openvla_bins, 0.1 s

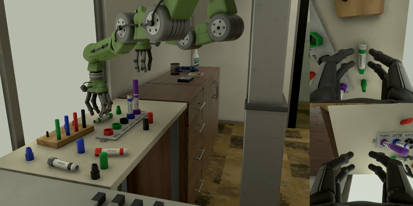R -56 -172 1420, 2 97 25, -33 25 -91, 35, tips 18 -26 147, 18 26 146, -18 26 146, -18 -26 146. L -243 41 1248, 3 97 25, -84 -12 54, 34, tips 18 25 146, 18 -25 146, -18 -25 146, -18 24 146. Base. Camera 398, -2 -97 -25

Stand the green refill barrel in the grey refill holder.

128 128 128 128 128 128 72 128 128 128 128 128 128 128 128 128 128 128 128 128 134 130 128 129 129 68 128 128 128 128 128 128 128 128 128 128 128 128 128 128 128
